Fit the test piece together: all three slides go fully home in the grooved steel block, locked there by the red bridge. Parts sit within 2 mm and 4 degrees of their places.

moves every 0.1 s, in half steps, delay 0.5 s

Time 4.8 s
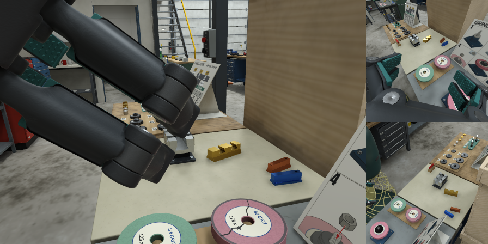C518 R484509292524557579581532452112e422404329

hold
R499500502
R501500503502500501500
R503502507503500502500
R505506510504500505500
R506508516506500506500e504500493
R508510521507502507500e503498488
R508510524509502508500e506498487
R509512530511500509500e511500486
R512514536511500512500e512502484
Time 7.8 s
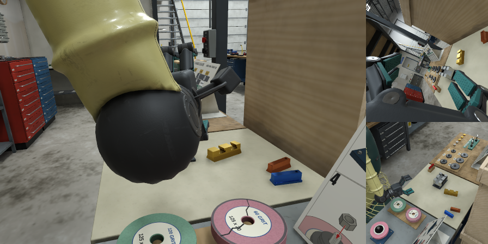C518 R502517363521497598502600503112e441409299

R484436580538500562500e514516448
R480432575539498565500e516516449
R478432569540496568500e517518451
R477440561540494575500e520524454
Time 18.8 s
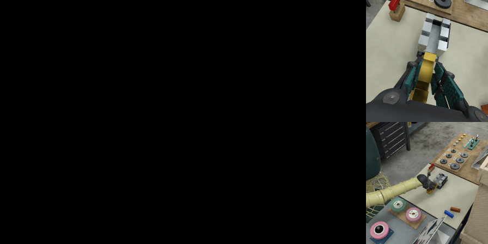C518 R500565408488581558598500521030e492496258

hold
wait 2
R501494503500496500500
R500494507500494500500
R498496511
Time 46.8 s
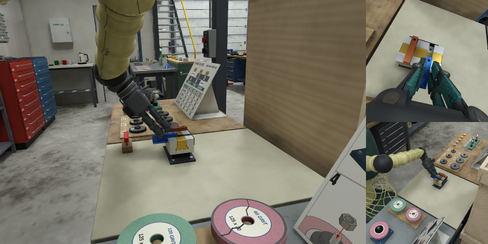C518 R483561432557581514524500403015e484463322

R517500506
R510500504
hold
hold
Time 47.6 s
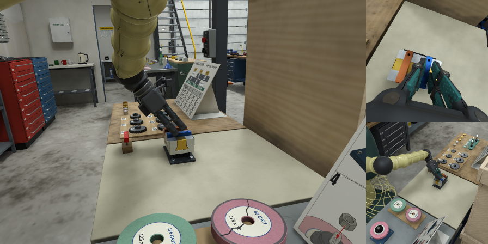C518 R493562434557581514524500403015e485465321

R499500502500500500515
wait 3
R499492502
R495476504
R481466511500500500516
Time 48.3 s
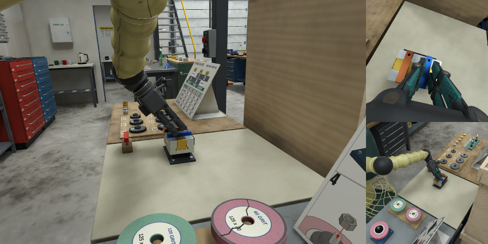C518 R493562435557581514524500403030e485465321

R451472528
R424488544499500502540
R405504556498500503529
R397514560498500503540
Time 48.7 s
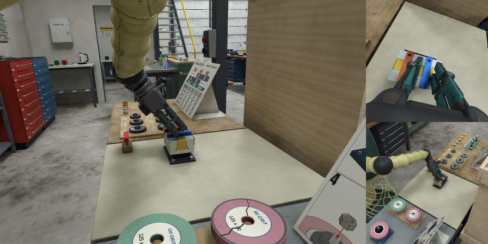C518 R492558435557581514524500403030e485464321

R396518559501500503527
R406516554501500503500
R424516544
R445516531
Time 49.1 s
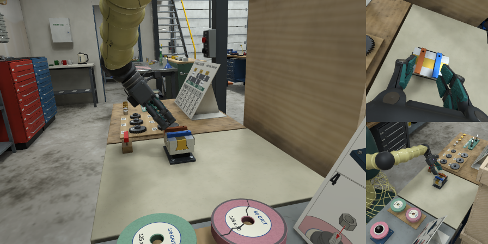C518 R478556443556581514524500403074e480461332

R469518516
R487516506
R496510502
hold
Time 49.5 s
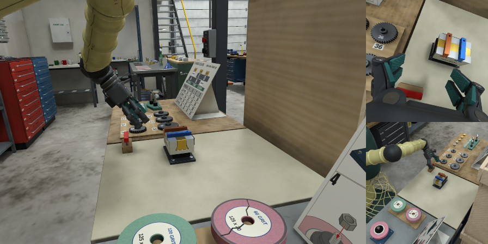C518 R458560455555582513524500403101e473462350

hold
hold
hold
hold
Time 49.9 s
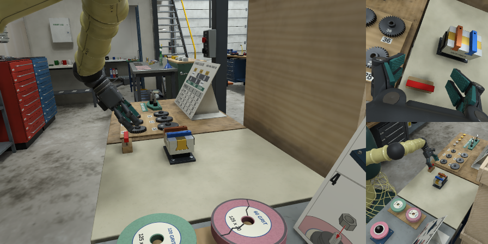C518 R454563458555582514524500403101e472464354

R500500500
hold
R501500498
hold
R500500500
hold
R485512498
R468526494500500500496
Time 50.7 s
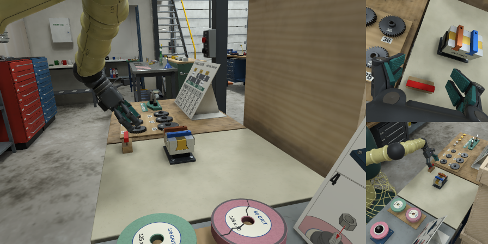C518 R454563457555582514524500403101e472464354

R467534496
R479536499500500500494e501524517
R489532498
R497526498
R498514499
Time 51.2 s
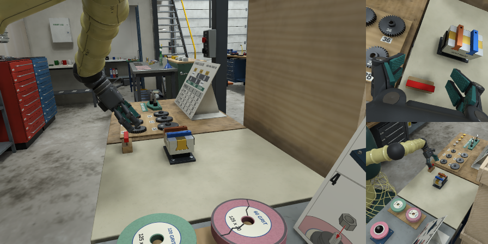C518 R452565457555583514524500403101e471465356

hold
hold
R500500500500500500468
hold
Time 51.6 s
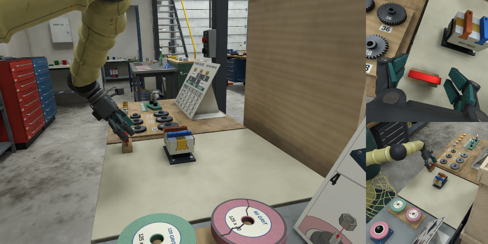C518 R448573456555583514524500403094e472469359

hold
hold
hold
hold
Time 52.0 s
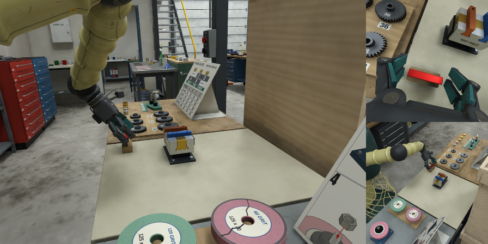C518 R448574456555583514524500403094e472469359

R500482500
R500464500
R500450500
R506444499
R528432494
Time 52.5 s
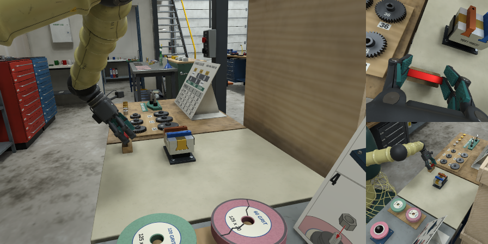C518 R448574456555583514524500403075e472469359

R555420485
R583426474
R602446466
R617472465
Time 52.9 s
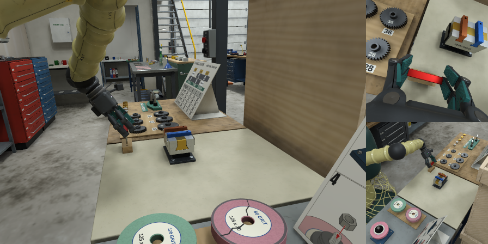C518 R449563456555582514524500403075e471464356

R622490464
R614498466
R598500470
R574504481e520518465
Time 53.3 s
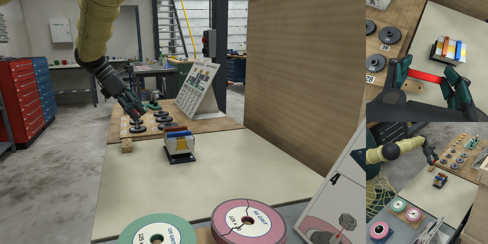C518 R468549450555583514524500403075e475458340

R551508490e515518481
R534510498e509514494
R521510501
R510506504
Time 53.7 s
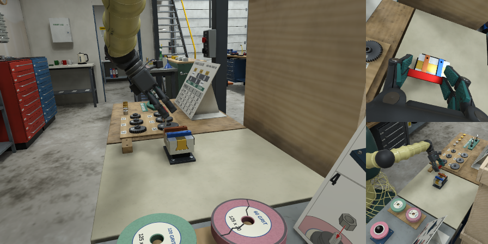C518 R489548444554583514524500403075e482460326

hold
hold
R498498499
hold
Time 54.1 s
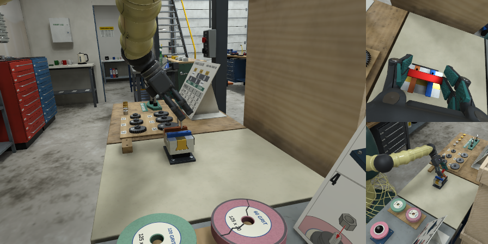C518 R498551443555582514524500403075e484463323

hold
R502498501
R507498500
R510500499
R509502501
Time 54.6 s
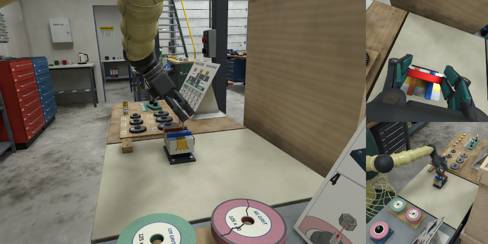C518 R499551443555582514524500403075e484464323

R508500503
R508500503
R506502502
R503504499
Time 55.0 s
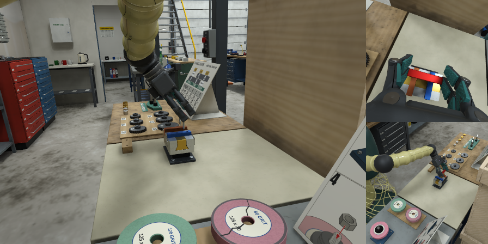C518 R500551443555582514524500403075e484464323

R500506500
R499508502
R499510502
R500512500
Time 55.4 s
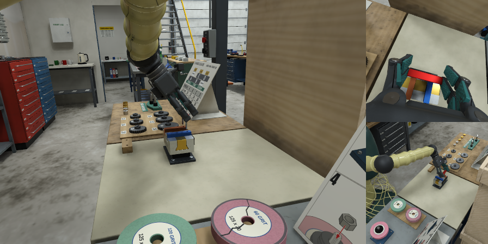C518 R502551443555582514524500403075e485464323

R500512500
R500512500
R500512500
R500510500
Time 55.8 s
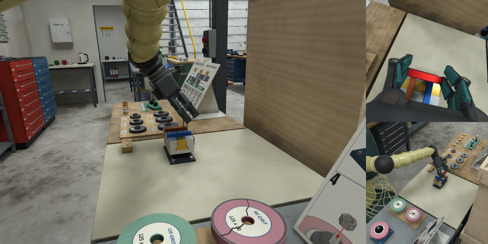C518 R502552443555582514524500403075e485465324

R500510500
R500510500
R500512500
R500510500
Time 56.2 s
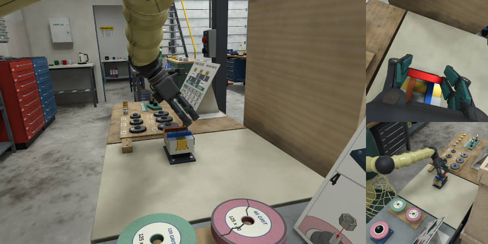C518 R502555443555582514524500403075e485466324

R500510500
R500510500
R500512500
R500512500
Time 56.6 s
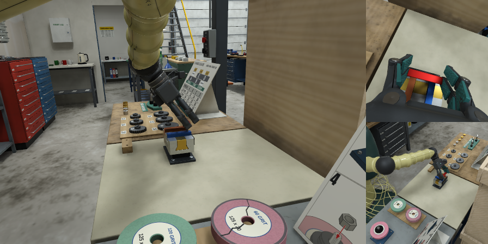C518 R502558443555582514524500403075e486468325

R500512500
R500510500
R500500500
hold
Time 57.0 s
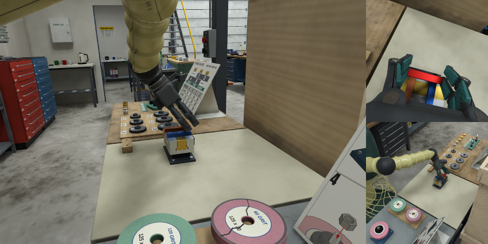C518 R502560443555582514524500403075e486469325

hold
hold
hold
hold
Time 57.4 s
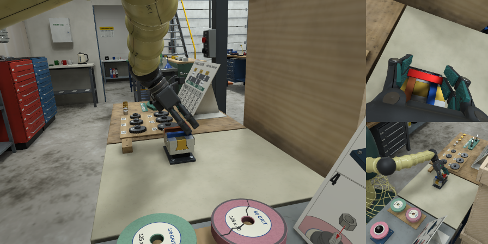C518 R502561443555582514524500403075e486469325

R500500500500500500517
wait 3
R497496501500500500511
R494478498
R489456498500500500511
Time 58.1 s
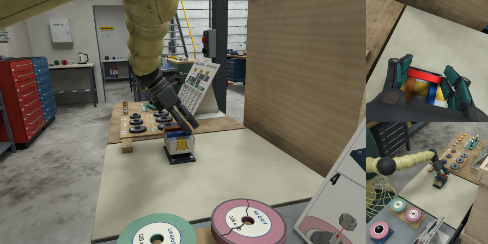C518 R502561443555582514524500403079e486469325

R479434496
R471422493
R469424492
R468434494
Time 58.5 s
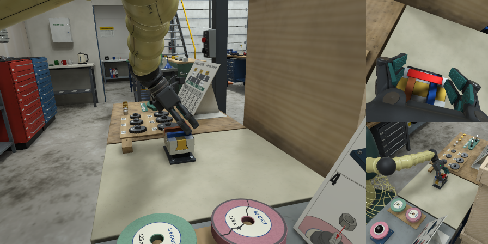C518 R502561443555582514524500403103e486468325

R476452497
R485470498
R493484500
hold
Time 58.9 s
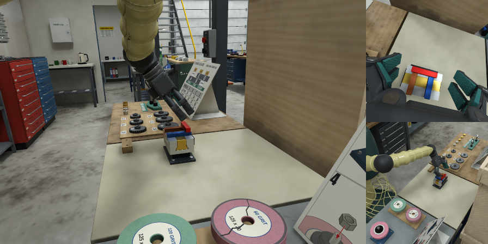C518 R497546442555582514524500403112e483460321

hold
hold
R498500499
hold
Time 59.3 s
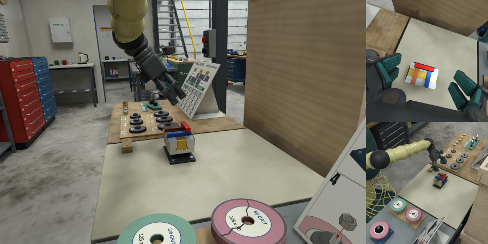C518 R492537441555582514524500403112e481455320

R500500500
hold
hold
hold
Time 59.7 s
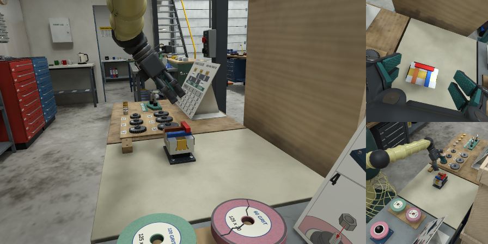C518 R492537441555582514524500403112e481455320

hold
hold
hold
hold
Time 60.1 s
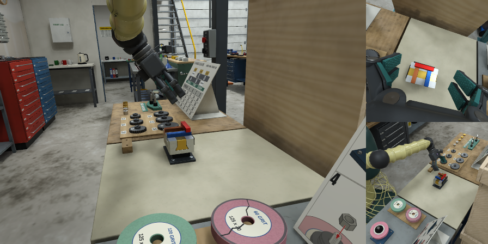C518 R492537441555582514524500403112e481455320

done
